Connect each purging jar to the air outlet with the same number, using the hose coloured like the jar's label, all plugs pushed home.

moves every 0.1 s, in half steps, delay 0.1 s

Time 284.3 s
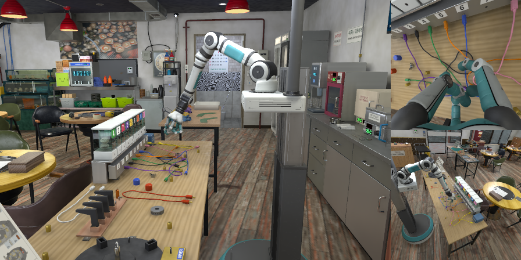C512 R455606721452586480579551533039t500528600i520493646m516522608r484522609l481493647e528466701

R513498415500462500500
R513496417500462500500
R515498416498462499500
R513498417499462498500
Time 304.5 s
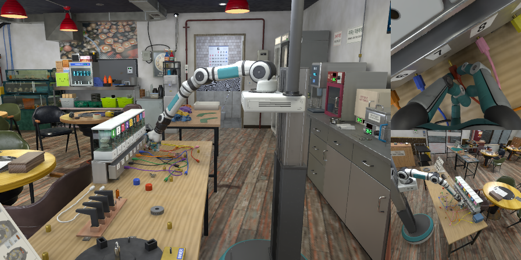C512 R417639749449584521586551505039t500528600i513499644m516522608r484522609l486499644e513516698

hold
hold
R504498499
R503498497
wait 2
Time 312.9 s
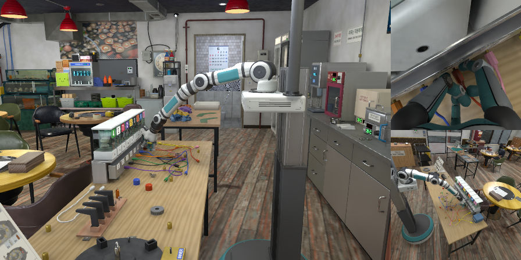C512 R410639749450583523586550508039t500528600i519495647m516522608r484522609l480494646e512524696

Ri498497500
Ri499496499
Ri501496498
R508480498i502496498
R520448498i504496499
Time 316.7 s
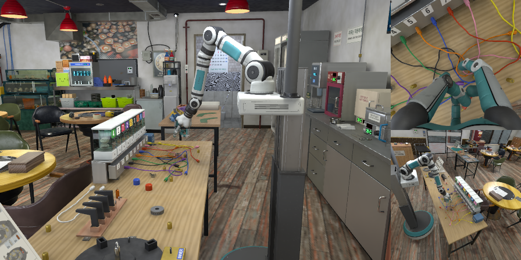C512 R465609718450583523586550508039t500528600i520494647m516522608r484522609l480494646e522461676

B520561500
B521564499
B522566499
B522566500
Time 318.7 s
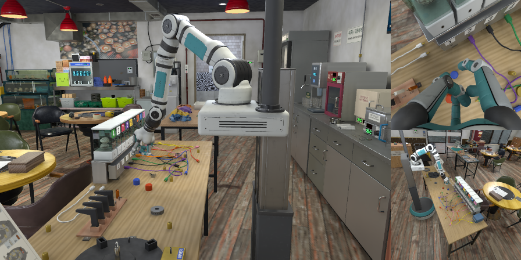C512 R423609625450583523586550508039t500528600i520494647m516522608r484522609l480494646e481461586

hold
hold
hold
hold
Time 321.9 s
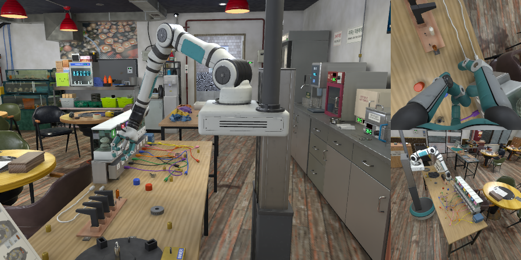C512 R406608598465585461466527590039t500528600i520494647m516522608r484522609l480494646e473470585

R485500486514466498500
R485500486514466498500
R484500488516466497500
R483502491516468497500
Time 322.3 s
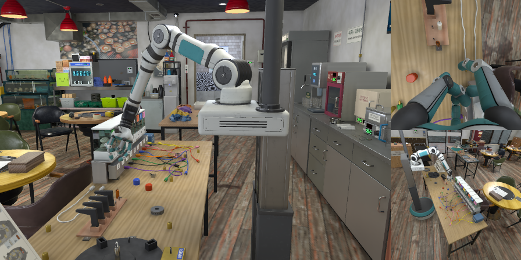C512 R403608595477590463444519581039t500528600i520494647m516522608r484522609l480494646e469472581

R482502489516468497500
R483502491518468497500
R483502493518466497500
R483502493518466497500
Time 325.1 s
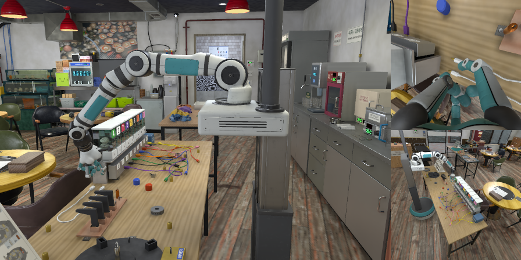C512 R384625592516588544434543439039t500528600i520494647m516522608r484522609l480494646e447500550

R502518499505464490500
R502518499506464492500
R504518501504464493500
R504518501503464491500
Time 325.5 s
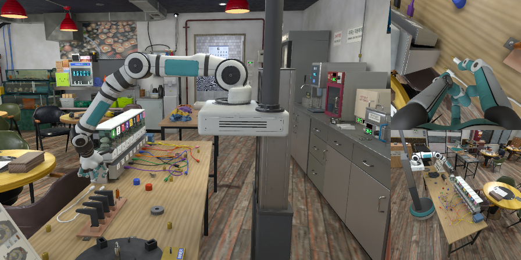C512 R384629592509585551456550425039t500528600i520494647m516522608r484522609l480494646e447501548

R502518499502464491500
R502520499502466491500
R502530501498474486500
R501540502494486481500
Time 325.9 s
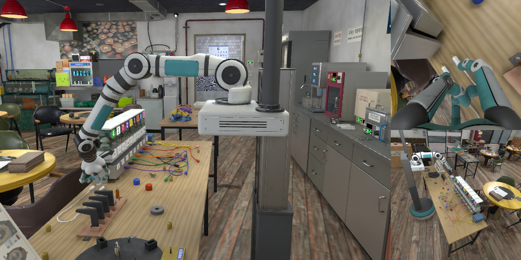C512 R384634592502584554481553417039t500528600i520494647m516522608r484522609l480494646e447504548

R501526502494494487500
R502508501
hold
R504496501500500500500
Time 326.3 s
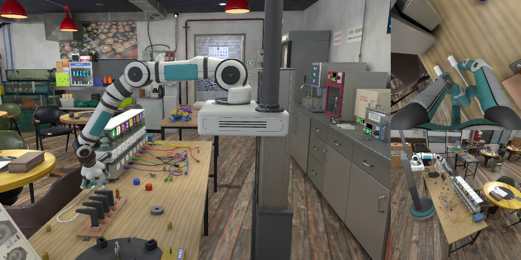C512 R384639592506586551489551415039t500528600i520494647m516522608r484522609l480494646e447509549

R502500506
R499514525
R499528544
R500532534t500500499
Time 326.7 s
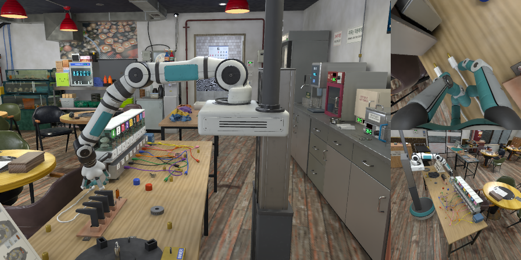C512 R383640594507586551489552415039t500528600i520494647m516522608r484522609l480494646e447511550

R502528512
R502520501
R502512499t500500499
hold
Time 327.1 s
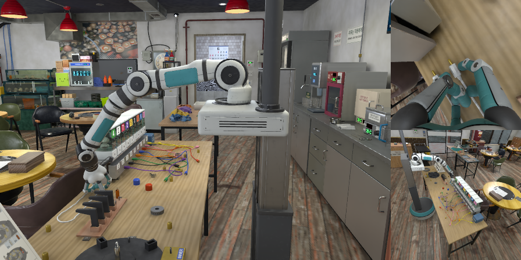C512 R383647598507586551489551415039t500528599i520494647m516522608r484522609l480494646e448519552

R502500499
Rt500500501
Rt500500502
R502498501
hold
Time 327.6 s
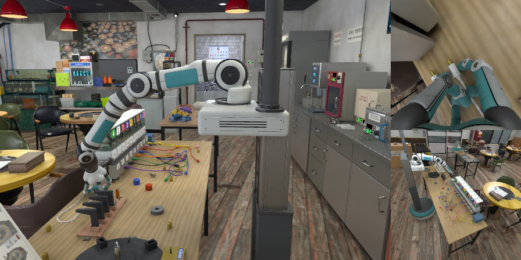C512 R383648598507586551489551415039t500528600i520494647m516522608r484522609l480494646e448519552

R502500501t500500499
Rt500499499
hold
Rt500500499
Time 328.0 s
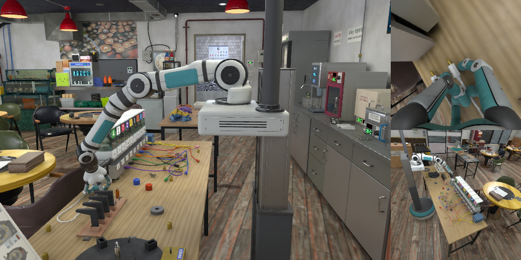C512 R383648598507586551489551415038t500527599i520494647m516522608r484522609l480494646e448520552

hold
Ri497501500l503500500
Rt500500501i494502497l506501497
Ri494502497l506502497
Ri494502497l506502497
Ri494502497l506502497
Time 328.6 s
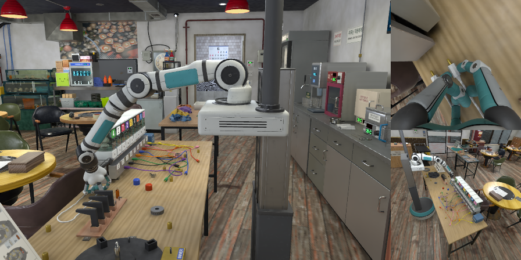C512 R383648598507586551489551415039t500528600i515495645m516522608r484522609l485495644e448520552

Rt500500498i494502497l506501497
Rt500500499
Rt500500499i495501497
Rt500500499i495500497
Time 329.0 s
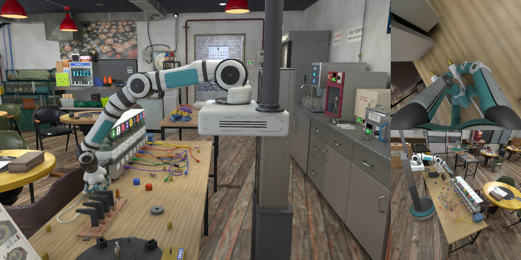C512 R383648598506586551489551415039t500528598i514496645m516522608r484522609l486496644e448520552

hold
Rt500500501
hold
hold
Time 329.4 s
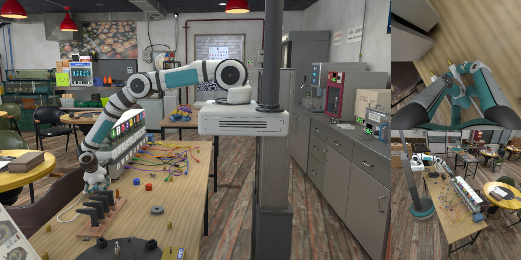C512 R383648598506586551489551415039t500528598i514496644m516522608r484522609l486496644e448520552

R502504499t500500501
R502508499
R502508501
R502506501500498500500l504502498
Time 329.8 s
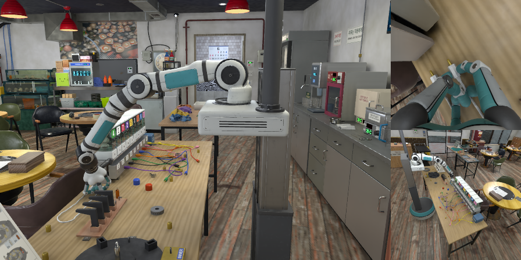C512 R383649598506586551489552415039t500528600i514495644m516522608r484522609l486495644e448521552

Ri494502497
R502504501500500500500
hold
Ri491503499l509503499
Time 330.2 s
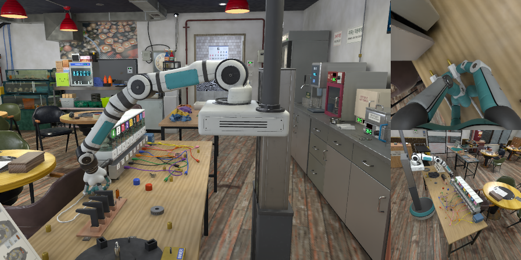C512 R383649598506585552490552415039t500528600i514495644m516522608r484522609l486495644e448521552

Ri485505491l515505491
hold
Ri484505490
hold
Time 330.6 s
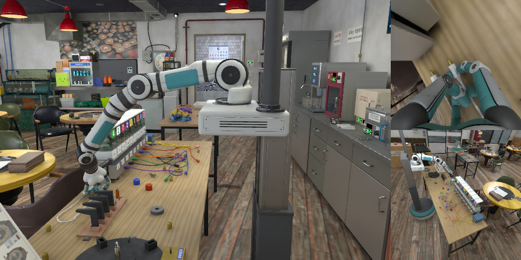C512 R383649598506585552489552415039t500528600i514496644m516522608r484522609l488497644e448521552

Ri485504491l514503492
hold
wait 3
R504492501
R504482501
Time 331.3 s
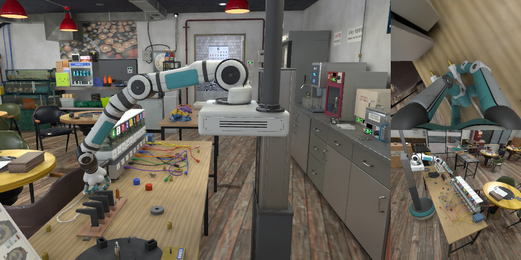C512 R383649598506585552489552415039t500528600i514496644m516522608r484522609l487497644e448521552

R502484501
R502490499
hold
hold
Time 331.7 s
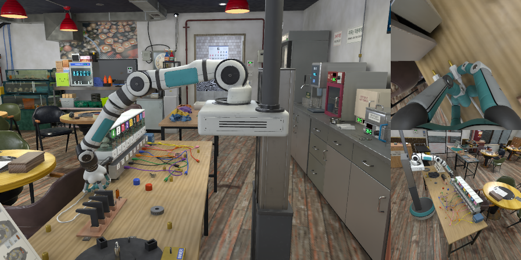C512 R383646598506586551490552415039t500528600i514498644m516522608r484522609l487499644e447518552

R503462495502500508500
R502424487507500517500
R498406480509500522500
R496408474507500523500
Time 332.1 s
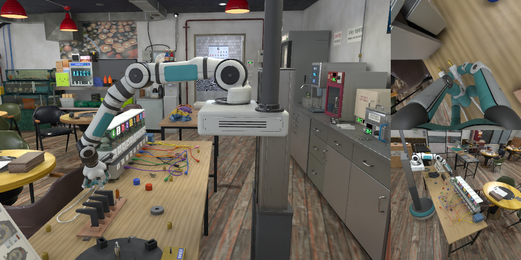C512 R383638597501584554486553416039t500528600i514499644m516522608r484522609l487498644e447507551

R490404467507500525500
R487404464507504525500
R488418468502516522500
R491436476496526520500
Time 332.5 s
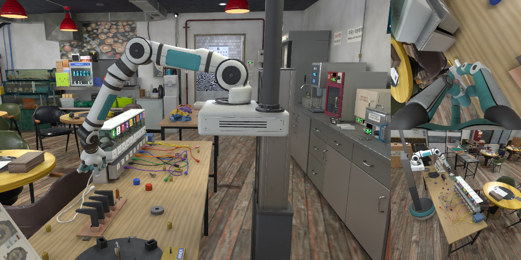C512 R380615589485579559473554420039t500528600i513499643m516522608r484522609l488499643e450482544

R490444482493532519500
R492442486493532519500
R493438490491532519500
R496438493489532520500
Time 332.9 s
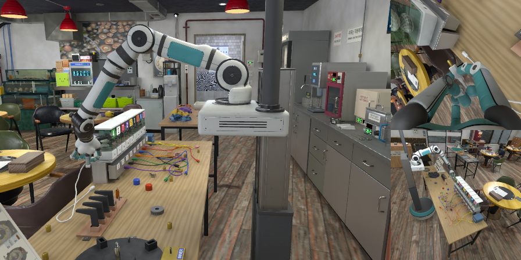C512 R378604585486580559451546426039t500528600i513499643m516522608r484522609l488499643e452476542

R495438497489530518500
R494440500489530518500
R495438504487530520500
R495438506487528520500
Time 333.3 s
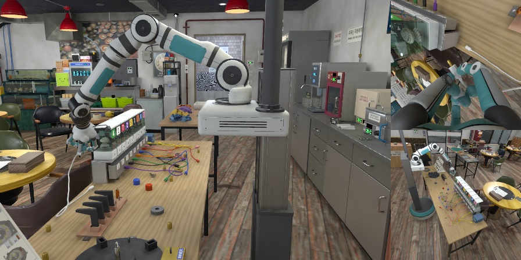C512 R376591583488583555429531437039t500528600i513499643m516522608r484522609l488499643e456468542

R497438509487528520500
R497438509485528521500
R497438511485528521500
R498438515485528519500
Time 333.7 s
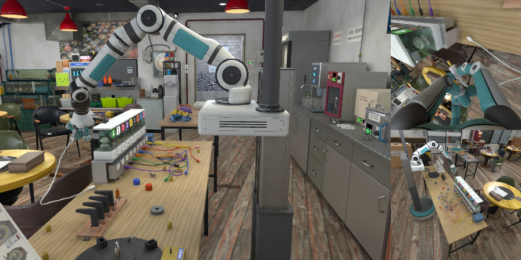C512 R374578585486586549413513452039t500528600i513499643m516522608r484522609l488499643e462459544

R500438515483526520500
R500438513484526522500
R501438510484526522500
R501436510482524522500
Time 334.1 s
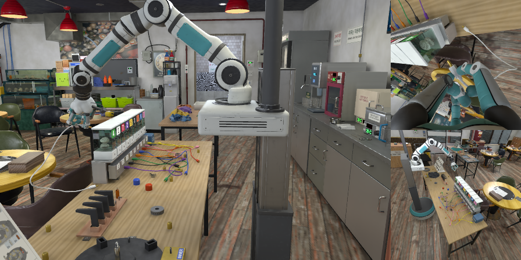C512 R374564587481589542404494471039t500528600i513499643m516522608r484522609l488499643e469451546

R502436508480522523500
R504438507480522523500
R504438507480522523500
R506438507480522523500
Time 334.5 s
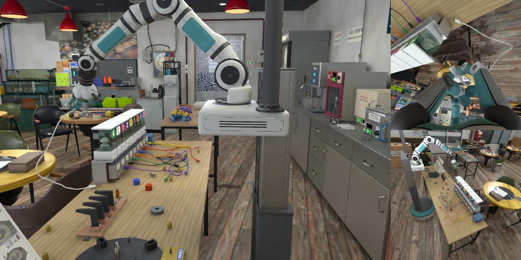C512 R373549588471590532404472493039t500528600i513499643m516522608r484522609l488499643e479441548

R506436505478520523500
R506436505478518523500
R506436505475518522500
R505434503474520518500
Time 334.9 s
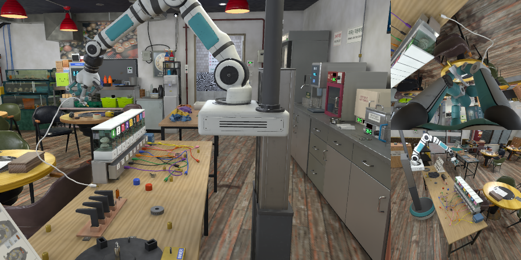C512 R374536589460589522411456514039t500528600i513499643m516522608r484522609l488499643e488435549

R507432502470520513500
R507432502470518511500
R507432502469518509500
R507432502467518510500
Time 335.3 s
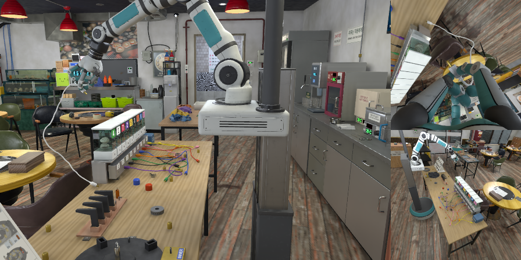C512 R374521589453588509420453537039t500528600i512499643m516522608r484522609l488499643e495432549

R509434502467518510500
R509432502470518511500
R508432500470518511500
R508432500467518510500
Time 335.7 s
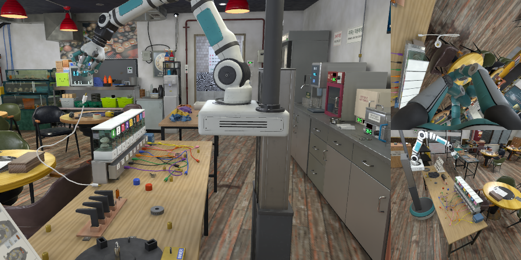C512 R375506589447584496430459558039t500528600i506500640m516522608r484522609l494499640e500429550

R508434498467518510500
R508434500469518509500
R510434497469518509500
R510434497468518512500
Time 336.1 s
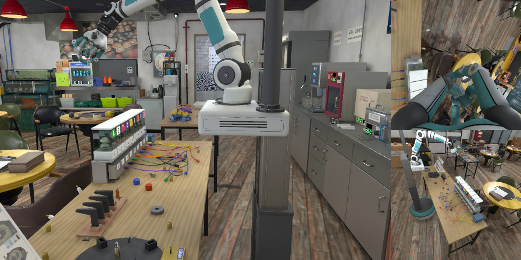C512 R376491588439578484442470576039t500528600i506500640m516522608r484522609l494499640e504428550

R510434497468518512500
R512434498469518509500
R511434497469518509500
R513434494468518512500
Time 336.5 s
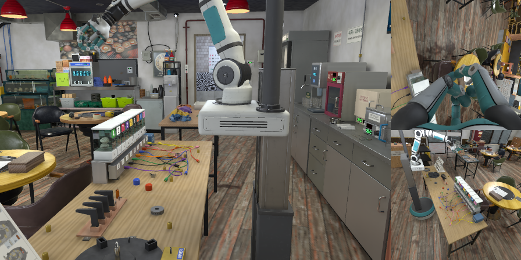C512 R378477587431568476456486588039t500528600i506500640m516522608r484522609l494499640e509426549

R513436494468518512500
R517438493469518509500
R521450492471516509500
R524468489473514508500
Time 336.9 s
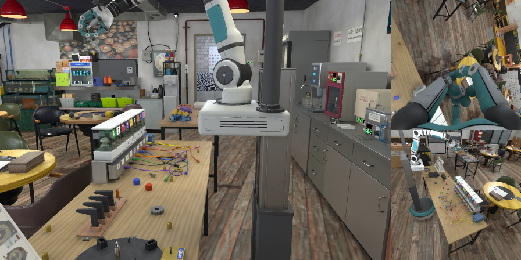C512 R380465585423558472467503595039t500528600i506500640m516522608r484522609l494499640e513425548

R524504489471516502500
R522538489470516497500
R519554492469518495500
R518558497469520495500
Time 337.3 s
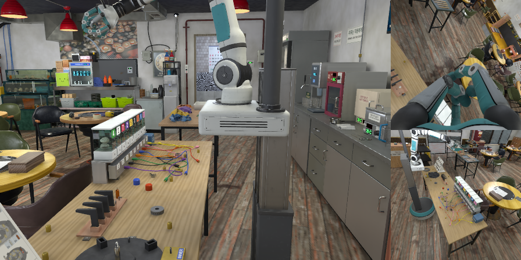C512 R385466583418549470481526595039t500528600i506500640m516522608r484522609l494499640e519423544

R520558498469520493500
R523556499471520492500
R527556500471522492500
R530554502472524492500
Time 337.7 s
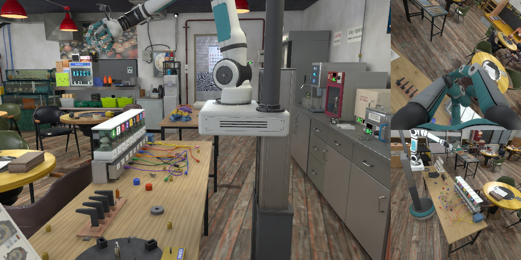C512 R388477582416547471495546589039t500528600i506500640m516522608r484522609l494499640e521423544

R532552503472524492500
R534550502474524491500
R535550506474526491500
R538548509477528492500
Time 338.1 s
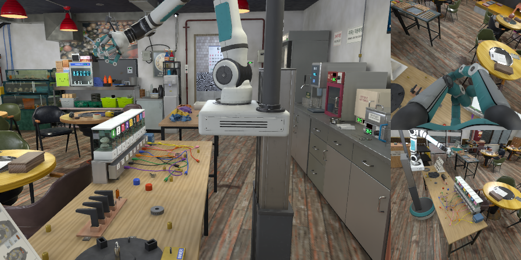C512 R394489583415547477514563576039t500528600i506500640m516522608r484522609l494499640e524422542

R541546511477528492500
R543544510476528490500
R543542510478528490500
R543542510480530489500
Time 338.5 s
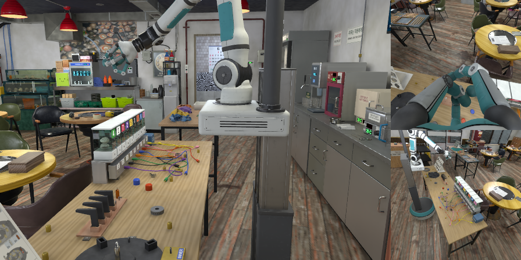C512 R403500585414548487533574558039t500528600i506500640m516522608r484522609l494499640e528421539

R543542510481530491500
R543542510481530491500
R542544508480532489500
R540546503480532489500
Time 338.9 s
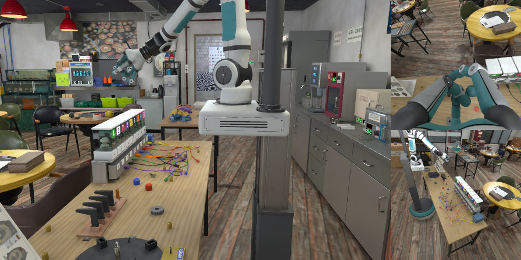C512 R412510588415553498549579537039t500528600i506500640m516522608r484522609l494499640e532421536

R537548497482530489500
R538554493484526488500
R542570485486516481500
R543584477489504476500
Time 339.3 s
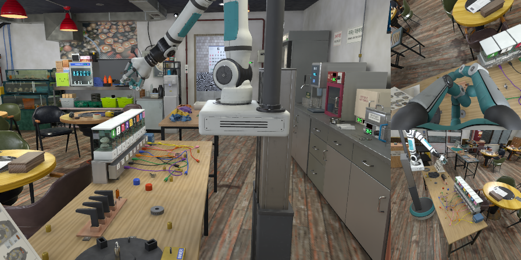C512 R422523587422562509563577511039t500528600i506500640m516522608r484522609l494499640e534421534

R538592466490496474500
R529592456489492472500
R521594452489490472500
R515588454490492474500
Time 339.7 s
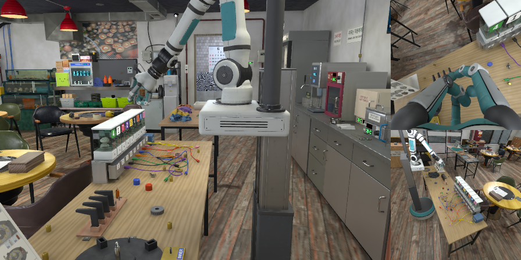C512 R429541580434575503575566508039t500528600i506500640m516522608r484522609l494499640e529421538

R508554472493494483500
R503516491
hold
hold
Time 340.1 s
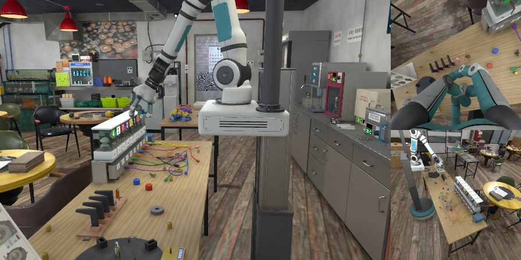C512 R431554573444583496582556508039t500528600i506500640m516522608r484522609l494499640e521422542

R503536497499500496500
R503574495498498494500
R499590504498500494500
R496588520499504498500
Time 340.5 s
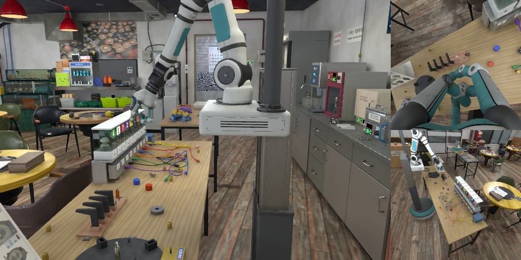C512 R431564572446584495584554508039t500528600i506500640m516522608r484522609l494499640e509426549

R494590535500508500500
R492592548501510502500
R489588560501510502500
R487582569502512499500
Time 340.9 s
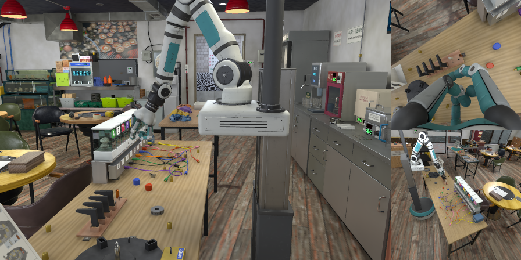C512 R429585581447584498584554503039t500528600i506500640m516522608r484522609l494499640e491438564

R484578574502514499500
R483574574501512502500
R482570579501510502500
R480570581502508499500
